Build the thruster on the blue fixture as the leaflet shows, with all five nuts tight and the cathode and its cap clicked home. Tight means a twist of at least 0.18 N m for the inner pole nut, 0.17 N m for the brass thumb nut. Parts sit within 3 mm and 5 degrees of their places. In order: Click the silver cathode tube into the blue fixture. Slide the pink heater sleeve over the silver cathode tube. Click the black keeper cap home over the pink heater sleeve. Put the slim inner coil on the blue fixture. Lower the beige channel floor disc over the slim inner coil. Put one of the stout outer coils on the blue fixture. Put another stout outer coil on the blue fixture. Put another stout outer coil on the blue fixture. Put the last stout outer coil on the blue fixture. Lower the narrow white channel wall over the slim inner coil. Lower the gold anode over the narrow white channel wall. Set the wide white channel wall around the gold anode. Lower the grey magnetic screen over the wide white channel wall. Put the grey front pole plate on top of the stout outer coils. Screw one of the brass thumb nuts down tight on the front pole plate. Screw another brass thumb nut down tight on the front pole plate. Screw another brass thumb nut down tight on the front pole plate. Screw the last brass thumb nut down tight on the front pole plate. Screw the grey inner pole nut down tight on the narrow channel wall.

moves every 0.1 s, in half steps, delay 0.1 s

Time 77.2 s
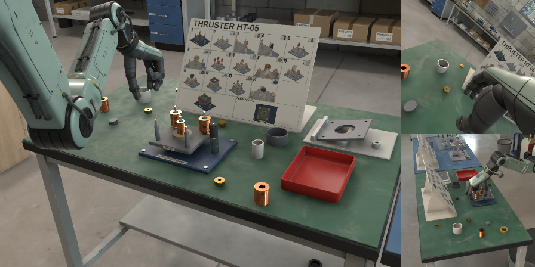C529 R449613533501600498552501586054t520519649i531592650m508593650r487548580e429582426

R408510567503498502500
R408510567
R410512568502498501500
R413514567
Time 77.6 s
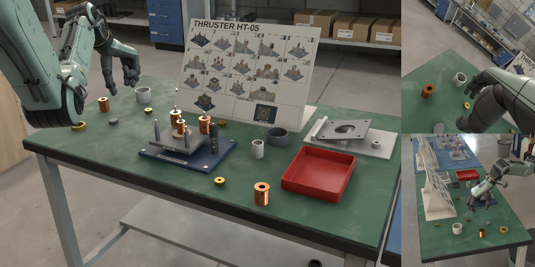C529 R429615548500600499551501586054t520519649i531592650m508593650r487548580e421575439

R423520557
R439526546
R465532528
R487534511
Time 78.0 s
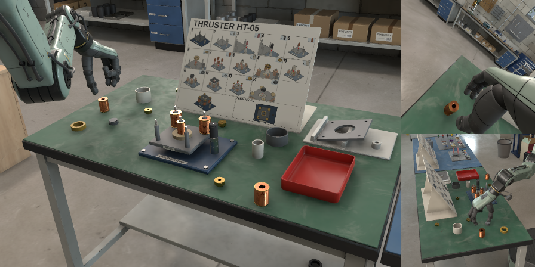C529 R413620560501600499551501586054t520519649i531592650m508593650r487548580e415568448

R499524502
hold
hold
hold
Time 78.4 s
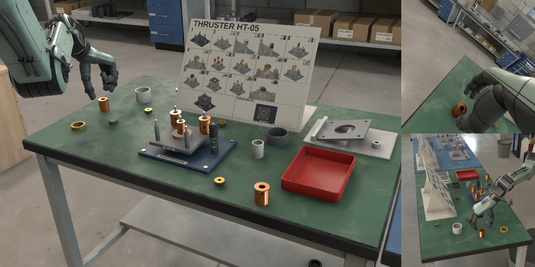C529 R412624561500600500551500586054t520519649i531592650m508593650r487548580e415568448

R503514499502498501500t500502500i499499500m500498500
R503528499t500506500i499495500m500494500
R502532497t500509500i500492500m500491500
R501526498t500511500i500489500m500490500
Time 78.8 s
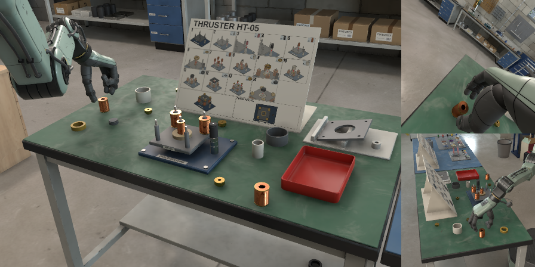C529 R413628561500600500550500587048t520522649i530589650m508589650r487548580e415569447

R500520500t500511500i500489500m500489500
R500516500t500511500i500489500m500489500
R500508500t500505500i500495500m500494500
Rt500501499i500500499m500499499
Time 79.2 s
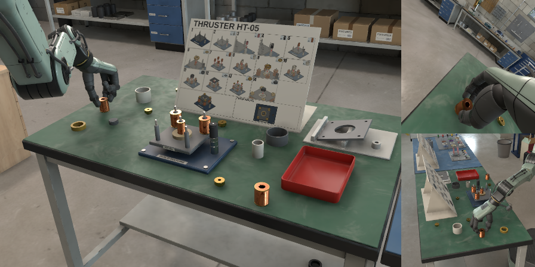C529 R413632561500600500550500587025t520533649i531577650m509578651r487548580e415568448

Rt500505498i499499499m500498498r500500499
Rt500509497i499497499m499496498r500500496
Rt500510497i499495499m499495498
Rr500500496
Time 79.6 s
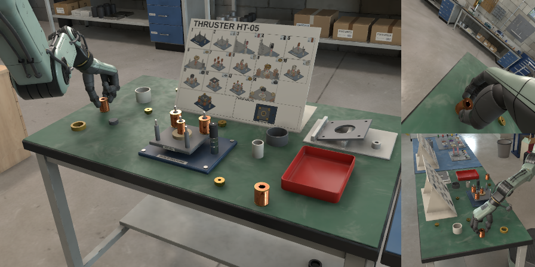C529 R413633561500600500550500587025t520534648i531578650m508578650r487548577e415568448

Rm500495498r500500497
R501498498t501509498r500500497
R505480491r500500497
R513462482r500501497
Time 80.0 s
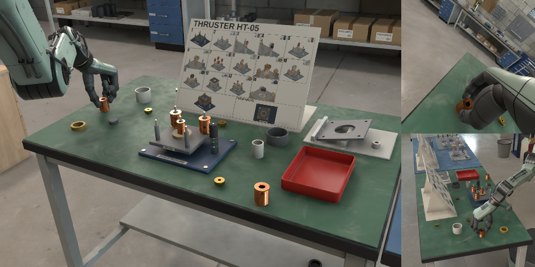C529 R413632560500600500550500587024t520534648i531577650m508577649r487548573e416569446

R528454463
R542458443t500509498r500501497
R552462430
R558464423
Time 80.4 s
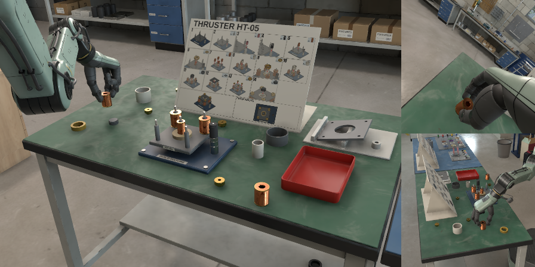C529 R420623551500600501550499587024t520534648i531577650m508577649r487550570e420577435

R562466416r500501498
R568466410
R570466406
R570466406
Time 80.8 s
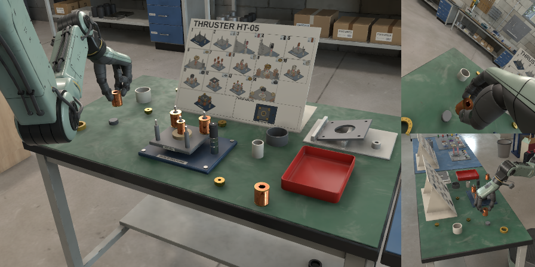C529 R433615532500600501550499587024t520534648i531577650m508577649r487551568e426585418

R570466406
R570466406
R569466408
R569466408
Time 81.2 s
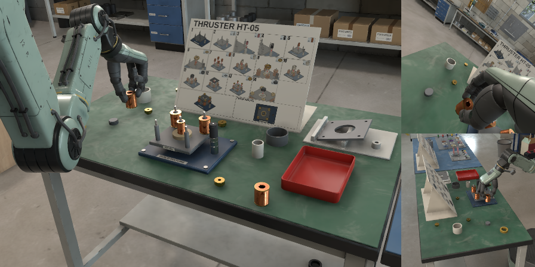C529 R448608511499600501550499587024t520534648i531577650m508577649r487551568e429589403

R568472410
R561480418
R549494436
R532514461
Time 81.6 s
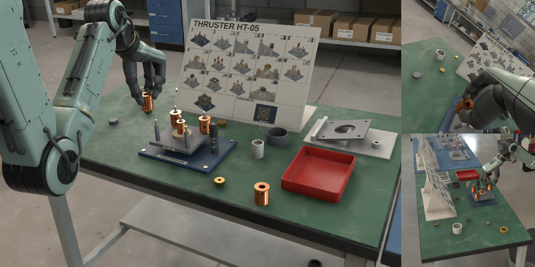C529 R462603492499600501550499587024t520534648i531577650m508577649r487551568e429591392

R516524479
hold
hold
hold
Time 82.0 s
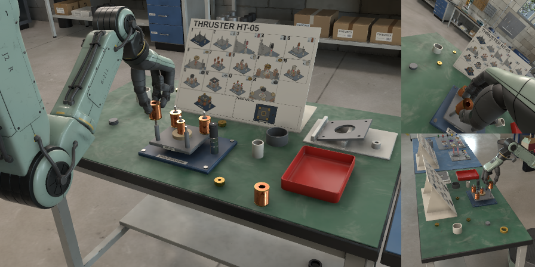C529 R465606488500600501550500587024t520534648i531577650m508577649r487551568e428591389

R500500500
hold
R501502498503500499500
R499508497
R498514499
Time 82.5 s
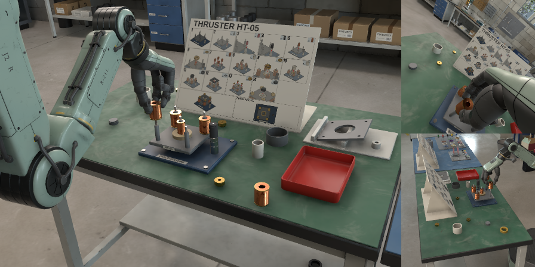C529 R465607488500600501550499587024t520534648i531577650m508577649r487551568e427591388

R500520500
R500528500
R500534500
R500536500
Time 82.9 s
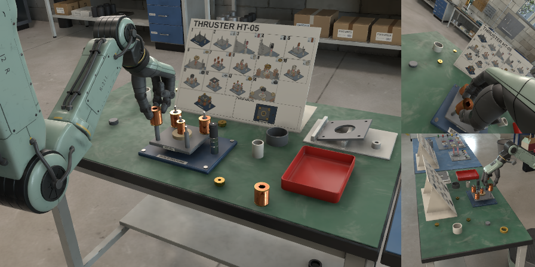C529 R465612488500600501550499587024t520534648i531577650m508577649r487551568e426591385

R501536498
R501536498
R500532500
R500522500
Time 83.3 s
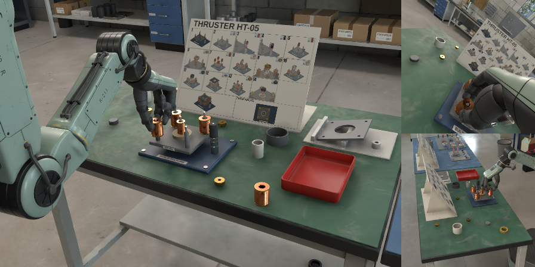C529 R465620488500600501550499587024t520534648i531577650m508577649r487551568e425591382

R500514500
hold
hold
R500504500500502500500t500505499i500497499m500497499r500501500
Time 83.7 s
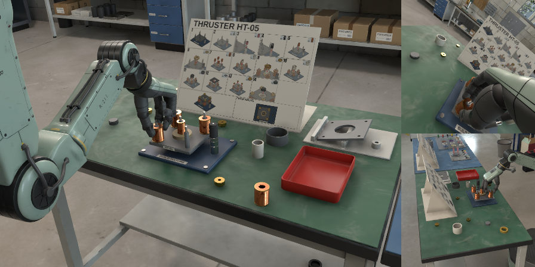C529 R465623488500600502550498587024t520534648i530577650m508577649r487551568e425591382

Rt500501500i500499500m500499500r500501500
R500502500500502500500t500499500i500501500m500501500r500499500
R500502500500504500500r500499500
R500502500500504500500t500499500i500502500m500501500
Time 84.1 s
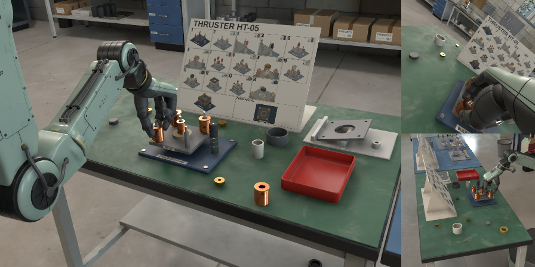C529 R465623488500600502552498586027t519532648i531578650m508578649r487550568e425591382

R500502500500504500500m500501500
R500500500t500496500i500504500m500504500
R500494500500502500500t500491500i500508500m500509500r500499505
R500470500t500489500i500511500m500512500r500499506
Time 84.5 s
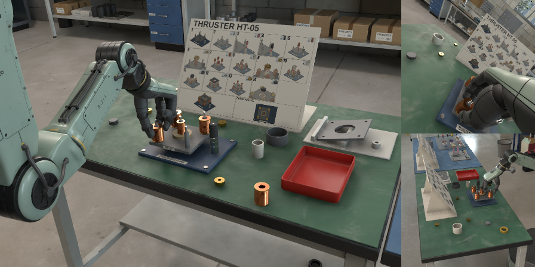C529 R465623488500600502553498585032t519530648i531581650m508581649r487550568e425591382

R503444495i500510500m500510500r500500508
R522436478r500499507
R545444459r500499506
R566470441
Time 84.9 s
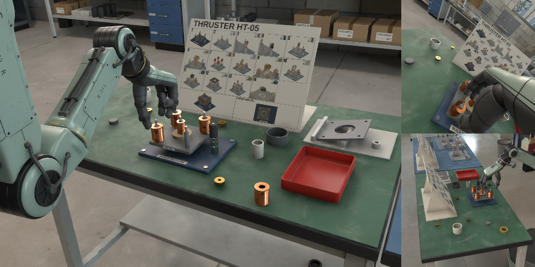C529 R468612485500600502554498584052t519520648i531592650m508592649r487549577e426591383

R578494429497498501500
R580508426
R576512428
R575514430498498499500
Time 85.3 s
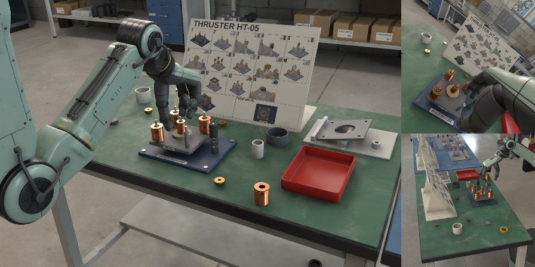C529 R485610469499600502553499585053t519520648i531592650m508592650r487548579e423591381

R578512429
R578512429497500498500
R580514426497498498500
R583514423
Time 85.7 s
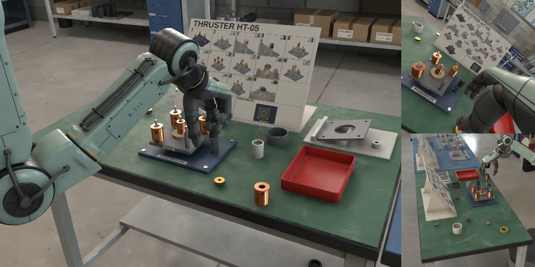C529 R501613453499600501552499586053t519520648i531592650m508592650r487548579e424591383

R586514423
R583518423497500498500
R574524432
R560530444
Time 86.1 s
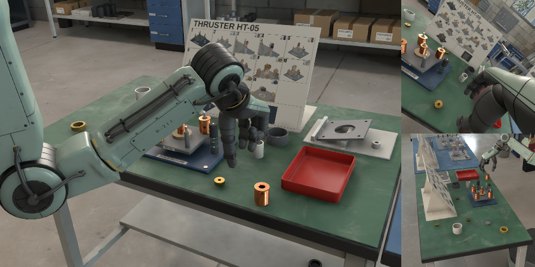C529 R520617436500600501551499586053t519520648i531592650m508592650r487548579e433591386

R535536467497500501500
R514536487
R503524499
hold
